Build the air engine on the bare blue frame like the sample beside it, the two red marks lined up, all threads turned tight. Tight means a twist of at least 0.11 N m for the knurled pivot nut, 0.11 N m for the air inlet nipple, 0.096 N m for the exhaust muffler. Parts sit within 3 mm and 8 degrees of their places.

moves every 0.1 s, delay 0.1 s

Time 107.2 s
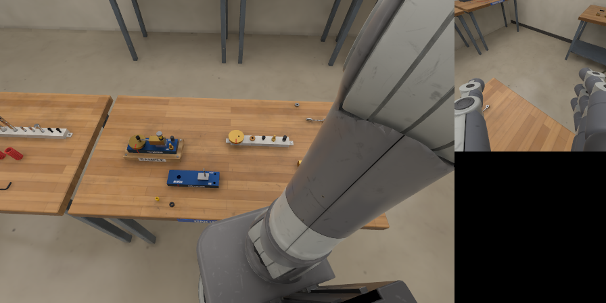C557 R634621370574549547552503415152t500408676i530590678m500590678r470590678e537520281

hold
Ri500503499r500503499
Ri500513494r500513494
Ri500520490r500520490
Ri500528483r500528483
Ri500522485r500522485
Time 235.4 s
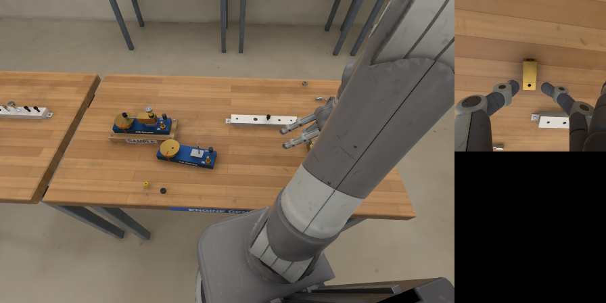C557 R584662366495600500400495499037t500469676i530623658m500529678r470624657e552526303

hold
R500509501
R499517501500499500500
R500519501
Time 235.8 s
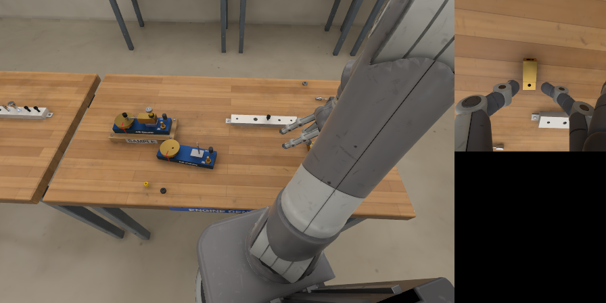C557 R584665367495600500400495499037t500469676i530623658m500529678r470624657e554527306

R500516500t500503500m500496500
R499513499t500504500m500495500
R500509499t500504500m500495500
R500505500500499500500t500504500m500495500
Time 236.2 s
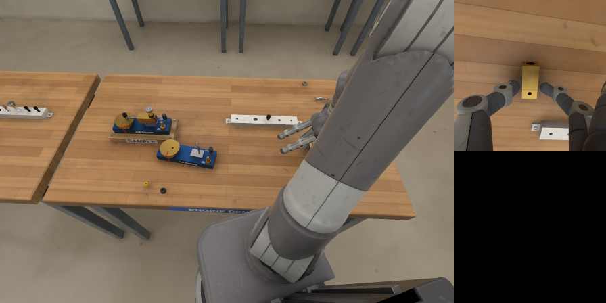C557 R584672366495600500400495498030t500472676i530623658m500525678r470624657e556529309

Rt500504500m500495500
Rt500504500m500495500
R500500500500501500500t500503499i500501499m500495498
Rt500511496i500498501m500482493r500495505
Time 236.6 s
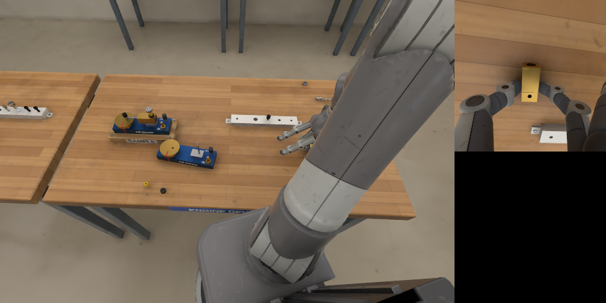C557 R584672367495600500400495498025t500474676i530623658m500522678r470624657e556529309

Rt500519492i500495504m500470486r500493506
Rt500521491i500492506m500467484r500493506
R500499499t500522491i500493505m500467484r500492506
Ri500496503r500492506
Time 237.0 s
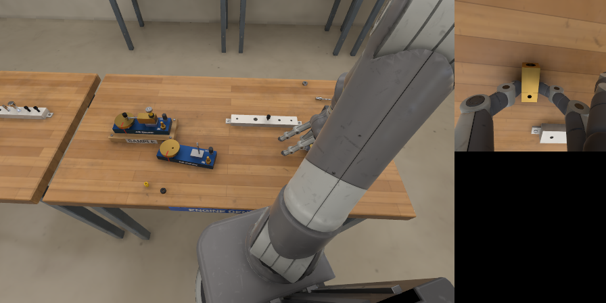C557 R584673367495600500400495498021t500476675i530612667m500520677r470618663e556529309

R500496500i500499501r500492506
R500493500t500521492r500492505
R500491500i500501499r500492505
R499490501r500493504
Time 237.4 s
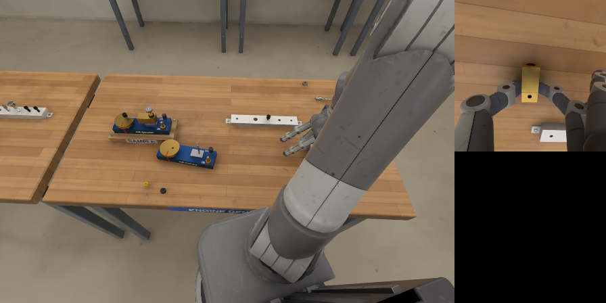C557 R584671366495600500400495498021t500476675i530608670m500520677r470608670e555528308

R491487504500504500500r500492504
R482485507499509499500i500497502
R472484509499512499500i500495503r500495503
R465485511500515500500r500495502
